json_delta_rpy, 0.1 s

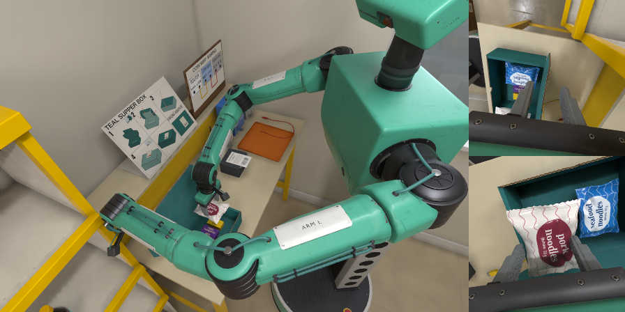R 559 -67 1016, 1 0 -100, 55 84 1, 70. L 755 108 1134, -6 -11 -99, 87 -49 0, 40. Base. Camera 446 530 1931, 0 -69 -73, -100 7 -6

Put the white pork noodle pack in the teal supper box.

{"right": {"position": {"x": 2.9, "y": 4.0, "z": -20.6}, "rotation": {"roll": 0.1, "pitch": -0.1, "yaw": 0.8}, "grip": 0.62}, "left": {"position": {"x": 0.1, "y": 0.5, "z": -0.1}}}
